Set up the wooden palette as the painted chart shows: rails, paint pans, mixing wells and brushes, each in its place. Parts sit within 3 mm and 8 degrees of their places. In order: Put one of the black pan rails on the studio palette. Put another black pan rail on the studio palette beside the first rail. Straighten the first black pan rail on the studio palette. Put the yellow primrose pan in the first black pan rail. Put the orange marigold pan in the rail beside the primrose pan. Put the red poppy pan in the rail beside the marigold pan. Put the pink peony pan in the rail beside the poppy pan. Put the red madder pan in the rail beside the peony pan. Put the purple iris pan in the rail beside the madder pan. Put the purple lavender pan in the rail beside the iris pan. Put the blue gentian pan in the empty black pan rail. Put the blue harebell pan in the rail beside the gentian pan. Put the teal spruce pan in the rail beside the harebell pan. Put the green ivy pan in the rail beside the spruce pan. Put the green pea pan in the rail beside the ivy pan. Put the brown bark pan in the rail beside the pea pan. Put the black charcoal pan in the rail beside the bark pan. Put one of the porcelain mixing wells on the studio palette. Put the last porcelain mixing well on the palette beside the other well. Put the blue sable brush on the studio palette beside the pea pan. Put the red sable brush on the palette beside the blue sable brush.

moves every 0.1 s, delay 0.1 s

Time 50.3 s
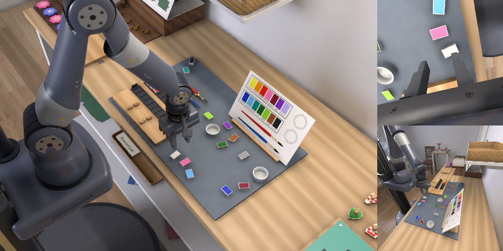C550 R491750437501600499418500443038e450618427

R504508490
hold
hold
hold
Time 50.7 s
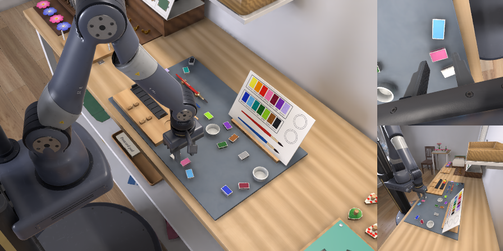C550 R493755431500600500418500443038e454621424

hold
R500500501
hold
hold
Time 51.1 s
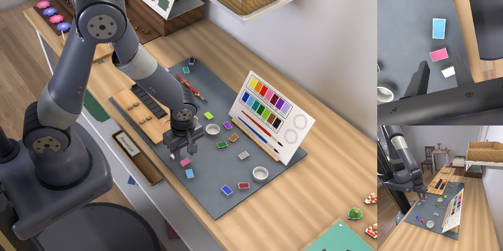C550 R493755432500600500418500443038e454621424

hold
R501509500500499500500
R501518500
R501520500500499500500
R500515500
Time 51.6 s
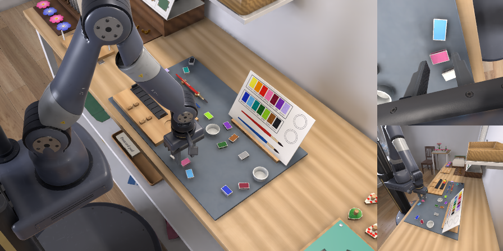C550 R493759432500600500418500443038e458623425

R500508500
R499502500500500500487
hold
hold
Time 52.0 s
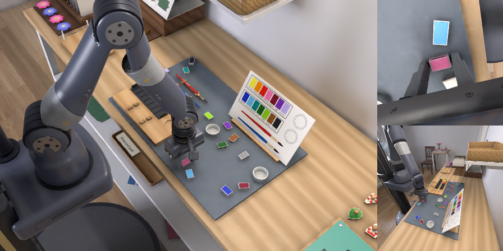C550 R493763432500600500418500442038e462626426

R500500500
R500497500
R499482502500500500494
R497468508
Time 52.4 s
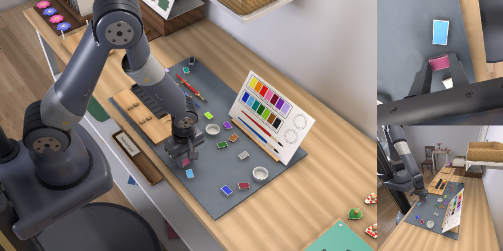C550 R493762432500600500418500442029e461625426

R491465525
R486472544500499500500
R483482556
R482491559501499500500
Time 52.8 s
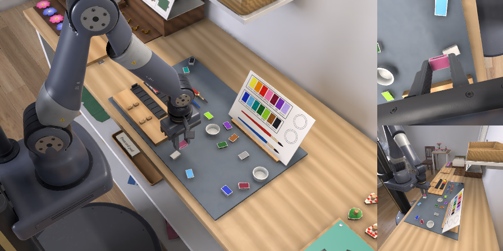C550 R490749443500600499419500442029e448618429

R482497560
R482500560501499501500
R482501561
R482502560
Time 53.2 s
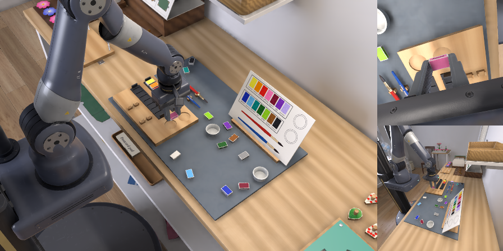C550 R483747469500600499420500440029e443618441

R482504560501499500500
R482508557
R486514545
R491518531
